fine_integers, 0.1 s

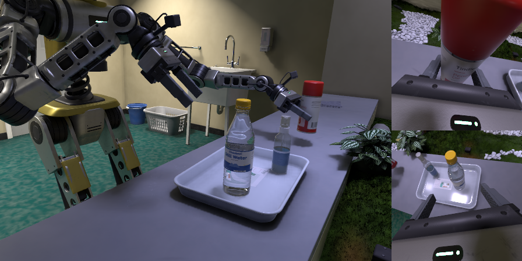R 538 -113 220, 65 30 -69, 42 -91 0, 108. L 680 406 109, 90 -5 -43, -6 -100 0, 65. Camera 890 -602 321, -54 79 -28, 82 58 3
53773,-11273,22036,-26822,-5901,-11404,10762,67972,40605,10882,26330,-754,16557,6546

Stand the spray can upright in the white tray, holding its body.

53748,-11272,22018,-26818,-5899,-11409,10762,66865,36515,10882,26030,-1542,16368,5538
